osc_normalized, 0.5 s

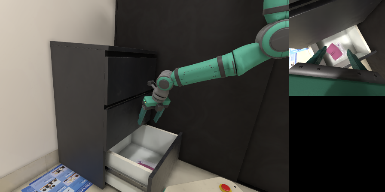R 395 150 388, 42 8 -90, 19 -98 0, 88. Camera -328 414 746, 92 -29 -27, -28 -96 9

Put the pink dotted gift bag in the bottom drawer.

[0.020, -0.010, 0.101, 0.007, -0.045, 0.075, -0.42]
